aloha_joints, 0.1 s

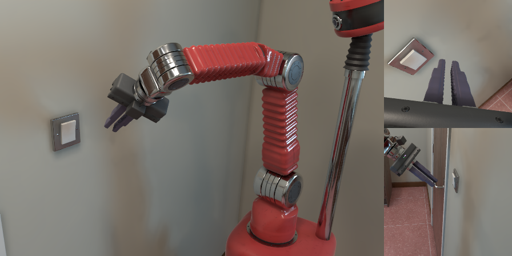R joints 15 7 84 -50 88 -49, 444 -334 1271, -17 -75 -64, -63 58 -51, 12. Camera 1072 260 1555, -82 -47 -32, -51 86 5
[0.267, 0.115, 1.466, -0.879, 1.532, -0.862, 0.09]

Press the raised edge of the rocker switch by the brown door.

[0.289, 0.122, 1.479, -0.885, 1.365, -0.762, 0.00]
